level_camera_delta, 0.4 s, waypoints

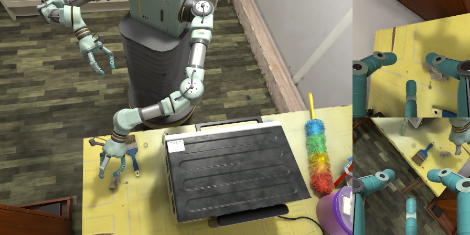R -263 803 638, 48 64 -60, -81 5 -59, 55, tips 0 -36 147, 31 18 147, -31 18 147. L -226 941 230, -33 64 -69, -67 36 65, 51, tips 0 33 146, 29 -17 147, -29 -17 146. Camera 1068, 5 89 46, 100 -6 0

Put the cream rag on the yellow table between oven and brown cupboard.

done
